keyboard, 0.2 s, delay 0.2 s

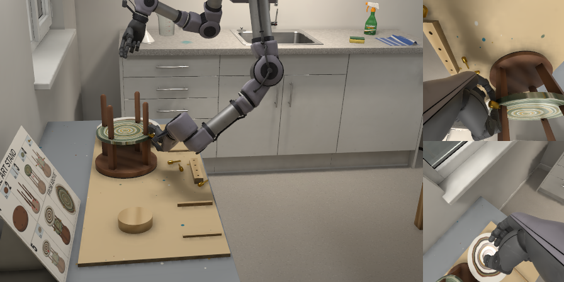R -328 485 2001, -11 65 -75, -44 65 63, 27, tips 16 26 124, 22 68 126, 5 67 125, -11 40 66, -27 38 59. L -189 679 1632, -69 -3 72, -28 -91 -30, 7, tips 16 -30 108, 22 -60 110, 5 -45 63, -12 -43 55, -28 -40 51. Base. Camera 1629, 1 39 92, 100 -3 0

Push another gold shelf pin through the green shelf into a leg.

L> d7 s3 z4 thumb 0 -1 0 middle 0 0 4 ring 0 0 3 little -1 0 3
